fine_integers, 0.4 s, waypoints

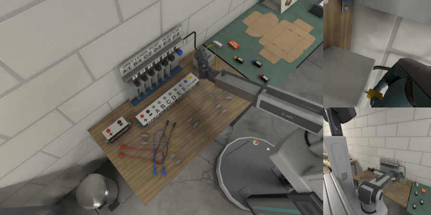R 844 68 901, 30 -87 -40, 95 29 9, 0, tips 12 42 121, 15 65 122, 7 33 70, -8 29 64, -17 31 57. Base. Camera 199 753 1949, 38 -20 -90, -50 -87 -2
84386,6774,90144,12757,16146,-7305,0,1212,4234,12078,1548,6455,12247,700,3264,7044,-799,2918,6426,-1695,3100,5668,0,0,0

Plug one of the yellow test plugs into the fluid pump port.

84291,6518,89037,12783,16205,-7374,0,2042,7411,10098,2243,2818,10741,684,3245,7028,-856,2957,6281,-1567,3027,5792,-6,-3,-2
